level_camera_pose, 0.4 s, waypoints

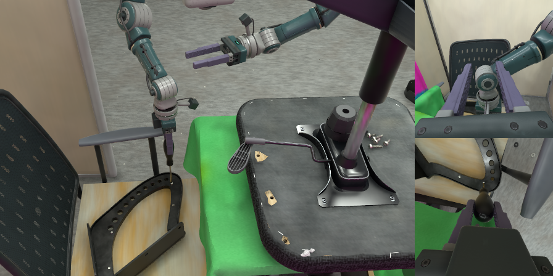R -105 949 881, 0 100 0, -25 0 97, 32. L -26 652 918, -90 -2 -43, -43 0 90, 40. Camera 1623, 1 72 70, 100 -2 0
R474737470500600500475500597032 L494663480410498457457500590040

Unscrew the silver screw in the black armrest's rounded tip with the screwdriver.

R474738470500600500476500597000
